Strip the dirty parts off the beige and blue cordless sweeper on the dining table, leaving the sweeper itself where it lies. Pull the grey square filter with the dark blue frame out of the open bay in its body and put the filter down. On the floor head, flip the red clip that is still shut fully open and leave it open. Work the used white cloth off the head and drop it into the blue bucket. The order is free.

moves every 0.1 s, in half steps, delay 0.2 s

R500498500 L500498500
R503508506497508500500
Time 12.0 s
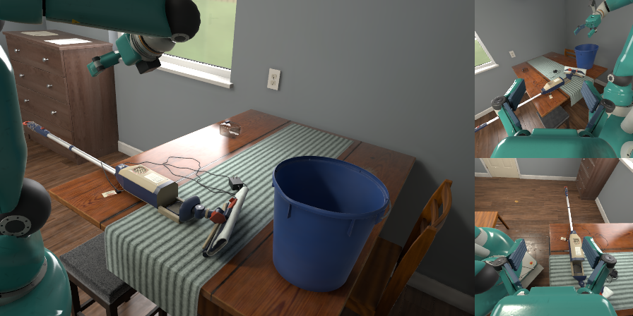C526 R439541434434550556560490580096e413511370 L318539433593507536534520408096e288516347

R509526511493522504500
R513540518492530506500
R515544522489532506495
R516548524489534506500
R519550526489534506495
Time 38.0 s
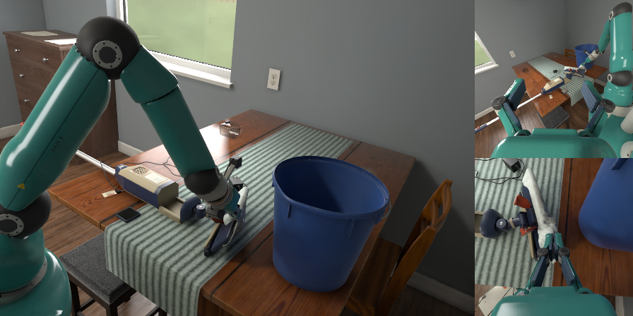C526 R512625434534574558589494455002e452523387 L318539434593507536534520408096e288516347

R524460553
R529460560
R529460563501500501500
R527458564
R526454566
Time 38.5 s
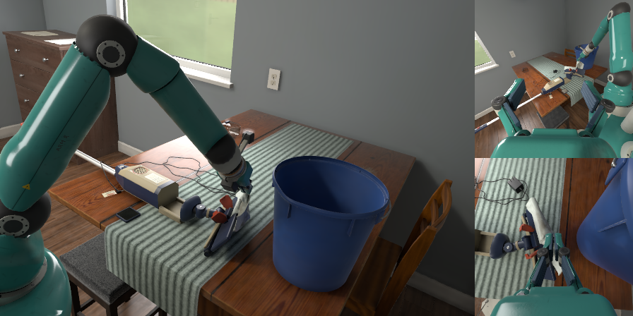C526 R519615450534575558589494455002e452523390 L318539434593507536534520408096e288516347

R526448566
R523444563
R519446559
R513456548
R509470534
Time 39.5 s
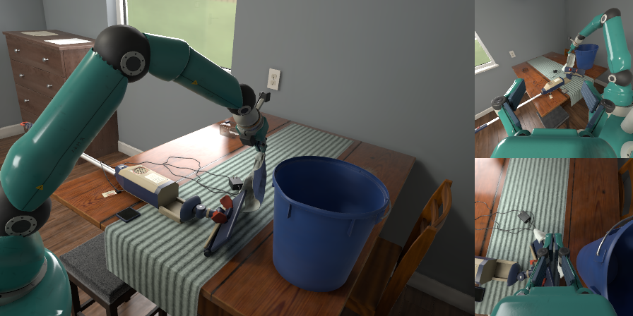C526 R527598472534574558589495455002e455527397 L318539433593507536534520408096e288516347

hold
hold
hold
hold
hold
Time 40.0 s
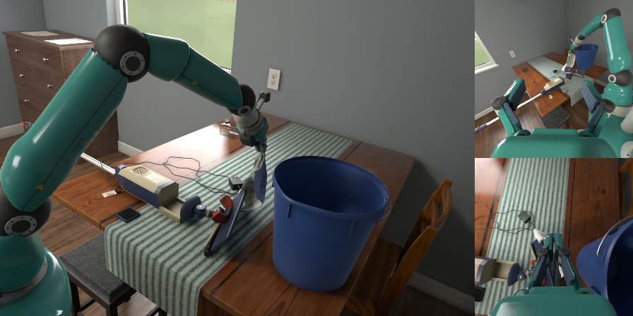C526 R527598472534574558589495455002e455527397 L318539434593507536534520408096e287516347

R500472500503500497500
R500444500508500494500
R500418500513502493500
R500404500515502490500
R500398500517502488500
R501394501517504485500
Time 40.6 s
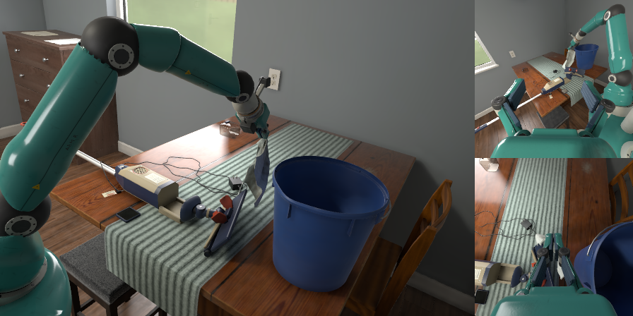C526 R527582472539567564588493453002e450523393 L318539434593507536534520408096e288516347

R503392500517504485500
R504394496518502487500
R508394491518504487500
R514396485517506485500
R519398480517508485500
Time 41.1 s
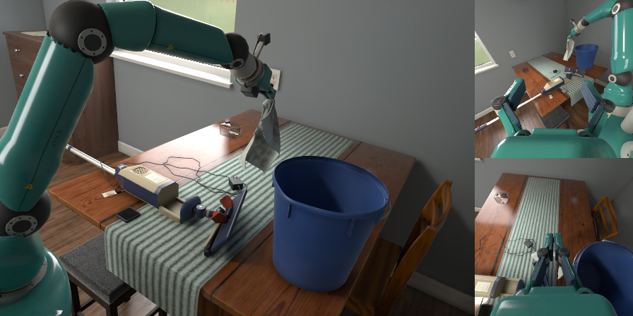C526 R528553471549550572585490449002e442518386 L318539434593507536534520408096e288516347

R525402471517510485500
R534410458514512485500
R544422445510516487500
R553440435505520489500
R559458426504524490500
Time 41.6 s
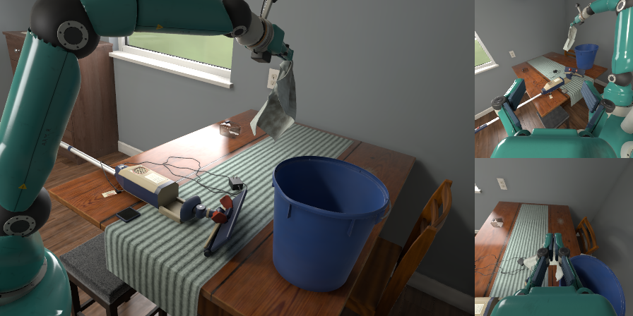C526 R536527461562533571578486439002e439516384 L318539433593507536534520408096e287516347

R564478420501524493500
R564492418498524496500
R564508418497526497500
R561524420496524502500
R552550433496520510500
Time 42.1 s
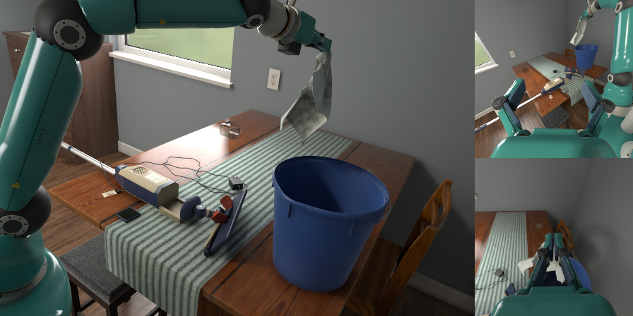C526 R553522440577529556562482424001e441517384 L318539433593507536534520408096e287516347

R540576449496516516500
R522594471496510518500
R507602490498504523500
R499604499499502524500
R499604499498502523500
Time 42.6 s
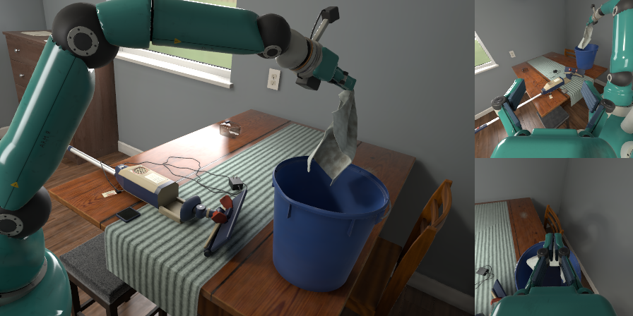C526 R562543429578542546555489418001e447520385 L318539433593507536534520408096e287516347

R499604499498502523500
R500602500496500521500
R500596500495500520500
R497586500495500517500
R497564500496500513500
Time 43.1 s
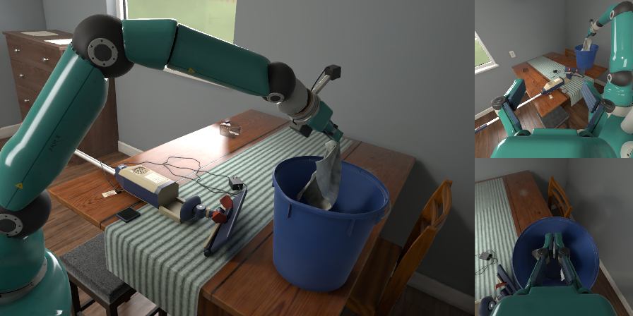C526 R562572429568559544556498417001e454524387 L318539433593507536534520408096e288516347

R499542499499500510500
R499520499
R499504499499500501500
hold
R500496500
